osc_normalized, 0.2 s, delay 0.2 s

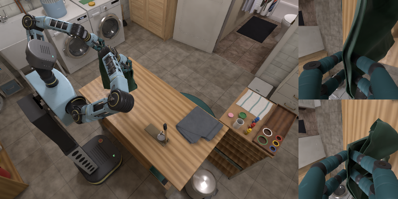R 467 -143 526, 56 0 -83, -83 0 -56, 0, tips 19 -5 132, 19 10 132, -19 9 132, -19 -7 131. L 465 140 527, 56 1 -83, -83 0 -56, 0, tips 20 3 132, 19 -12 132, -19 -8 132, -19 8 132. Base. Camera -21 -810 1334, 41 40 -82, 70 -71 1

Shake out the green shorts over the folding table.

[0.023, -0.001, 0.023, 0.000, 0.000, 0.000, 0.99, 0.000, 0.000, 0.000, 0.000, 0.000, 0.000, 0.000, 0.000, 0.000, 0.000, 0.000, 0.000, 0.019, -0.001, 0.019, 0.000, 0.000, 0.000, 0.99, 0.000, 0.000, 0.000, 0.000, 0.000, 0.000, 0.000, 0.000, 0.000, 0.000, 0.000, 0.000, 0.000, 0.000, 0.000]
